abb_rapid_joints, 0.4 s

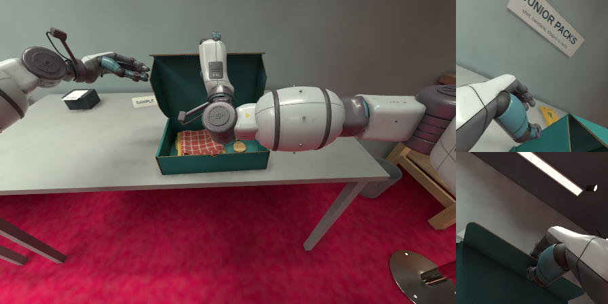R joints 120 34 -96 115 -38 -87 100, 840 -10 350, 99 -3 -10, 10 -2 100, 4, tips 21 45 153, 30 69 154, 6 70 153. L joints 112 58 -72 87 110 -28 45, 924 235 274, 15 -90 -41, -99 -15 -3, 44, tips 22 -26 153, 30 -90 155, 6 -91 155. Torso joints 335. Base. Head -5 42. Camera 247 -7 491, 74 -7 -67, -9 -100 0
T_ROB_R: MoveAbsJ [119.6,34.3,-95.9,114.7,-38.3,-87.1,99.7], vmax, fine, tool0;
T_ROB_R: g_MoveTo 4.0;
T_ROB_R: Set_thumb [21.4,45.2,152.8];
T_ROB_R: Set_index [29.7,69.5,153.7];
T_ROB_R: Set_middle [5.8,69.7,153.4];
T_ROB_L: MoveAbsJ [111.7,57.7,-72.2,86.9,110.4,-28.4,44.7], vmax, fine, tool0;
T_ROB_L: g_MoveTo 44.2;
T_ROB_L: Set_thumb [21.6,-25.7,153.1];
T_ROB_L: Set_index [30.1,-90.2,154.8];
T_ROB_L: Set_middle [6.2,-90.5,154.7];
Set_torso [334.9];
Set_base [0.0,0.0,0.0];
Set_head [-5.1,42.1];

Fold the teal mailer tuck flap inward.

T_ROB_R: MoveAbsJ [119.8,35.3,-96.8,120.7,-36.5,-91.1,97.0], vmax, fine, tool0;
T_ROB_R: g_MoveTo 4.4;
T_ROB_R: Set_thumb [21.4,45.0,152.8];
T_ROB_R: Set_index [29.7,70.1,153.9];
T_ROB_R: Set_middle [5.8,69.7,154.4];
T_ROB_L: MoveAbsJ [111.9,57.7,-72.2,86.9,110.3,-28.6,44.9], vmax, fine, tool0;
T_ROB_L: g_MoveTo 44.4;
T_ROB_L: Set_thumb [21.5,-25.8,153.1];
T_ROB_L: Set_index [30.1,-90.0,154.8];
T_ROB_L: Set_middle [6.3,-91.5,154.6];
Set_torso [332.8];
Set_base [0.1,0.0,0.0];
Set_head [-5.2,41.9];
